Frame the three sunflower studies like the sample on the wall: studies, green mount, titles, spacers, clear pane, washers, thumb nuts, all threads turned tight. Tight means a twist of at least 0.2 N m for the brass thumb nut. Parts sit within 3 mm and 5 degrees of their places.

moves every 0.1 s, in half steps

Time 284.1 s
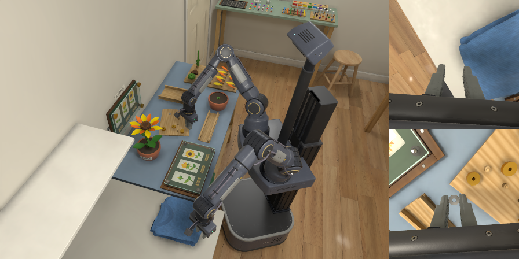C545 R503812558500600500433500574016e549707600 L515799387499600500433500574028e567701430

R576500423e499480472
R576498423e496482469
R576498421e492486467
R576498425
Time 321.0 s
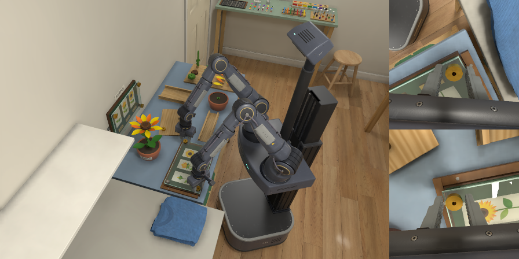C545 R496819537500600500595500467035e538702569 L513819455500600500422500438036e561704481

R502498498500388500500
R502498498500384500500
R502498500500384500500
R502498500500386500500e492520533
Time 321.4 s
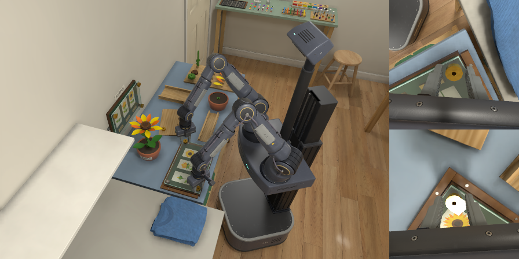C545 R496819537500600500593500537035e537705574 L513819455500600500422500438036e561704481

R502500498500384500500
R502500498500384500500
R500498500500384500500
R502498500500386500500e492524531
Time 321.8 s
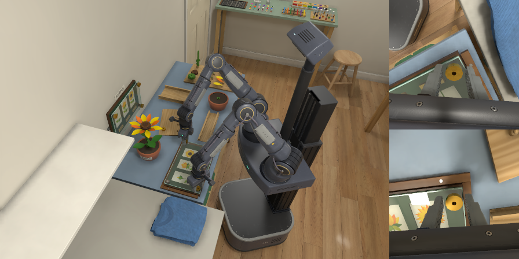C545 R496819537500600500525500597035e536709580 L513819455500600500422500438036e561704481

R502498498500386500500
R502500498500386500500
R502498498500386500500
R502498500500386500500e493524527
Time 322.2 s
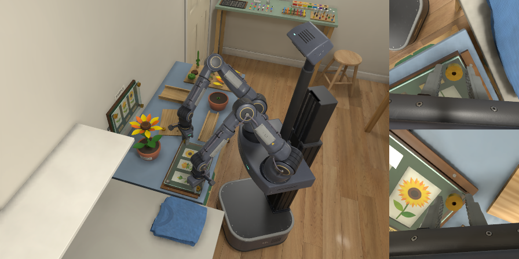C545 R496819537500600500446500584035e534713586 L513819455500600500422500438036e561704481

R502498500500386500500
R502500500500386500500
R502500498500384500500e493526521
R502498498500384500500
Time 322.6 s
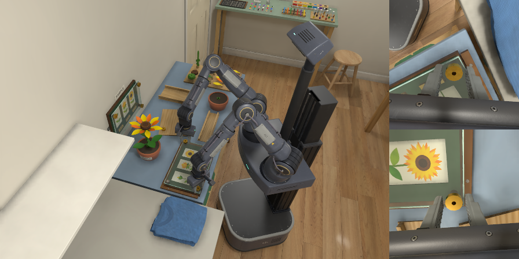C545 R496819537500600500402500518035e533718591 L513819455500600500422500438036e561704481

R502498500500384500500
R502498500500386500500e494526519
R502498498500388502500
R502500498500388500500
